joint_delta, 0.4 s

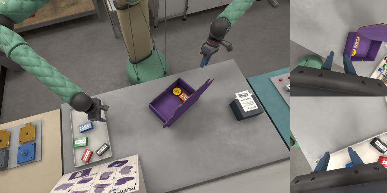R joints 49 83 -71 103 88 -62 -46, 624 -619 953, 8 16 -98, 89 -45 0, 58. L joints 71 39 -90 113 65 -63 88, 703 11 1010, 20 -34 -92, 15 -92 37, 30. Torso joints 853. Base. Camera 1020 -512 1802, -39 16 -91, 53 84 -8

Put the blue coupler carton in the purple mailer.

R472524508404578498239500 L500500500500500501499500 B500500500
